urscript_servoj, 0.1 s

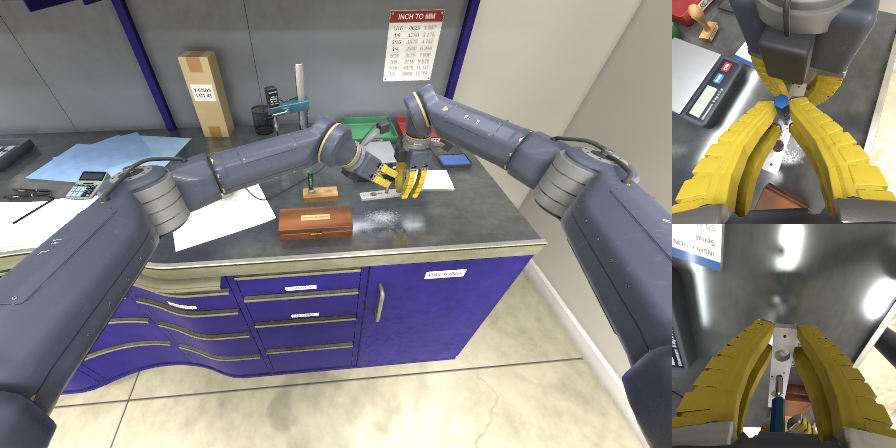R joints 81 27 -81 62 -135 110 82, 746 -243 74, 0 0 -100, -99 -12 0, 23. L joints 78 9 -83 75 -120 49 -5, 736 -178 136, 37 -67 -64, -86 -50 2, 9. Camera 102 -5 588, 71 -4 -70, -6 -100 0
servoj([1.4098, 0.4728, -1.4082, 1.0864, -2.3588, 1.9245, 1.4307]) # right
rq_move(203) # right
servoj([1.3662, 0.1639, -1.4553, 1.3158, -2.0969, 0.8502, -0.0833]) # left
rq_move(235) # left

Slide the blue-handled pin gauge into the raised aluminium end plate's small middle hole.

servoj([1.4098, 0.4731, -1.4074, 1.0863, -2.3579, 1.9246, 1.4303]) # right
rq_move(248) # right
servoj([1.3638, 0.1658, -1.4554, 1.3163, -2.0966, 0.8483, -0.0846]) # left
rq_move(255) # left
